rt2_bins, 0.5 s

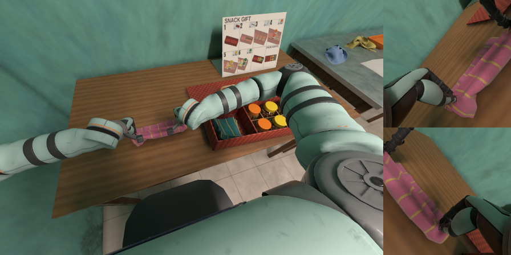R 438 -80 64, 0 0 -100, 99 12 0, 0, tips 11 31 104, 16 41 105, 3 41 104. L 438 113 65, 0 0 -100, -99 13 0, 0, tips 13 -32 106, 14 -43 106, 3 -41 106. Base. Head -17 52. Camera 134 -22 542, 48 -18 -86, -29 -96 4

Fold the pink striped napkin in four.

0 108 128 112 128 128 128 255 128 128 128 128 128 128 128 128 128 108 128 112 128 128 128 255 128 128 128 128 128 128 128 128 128 128 128 128 128 128
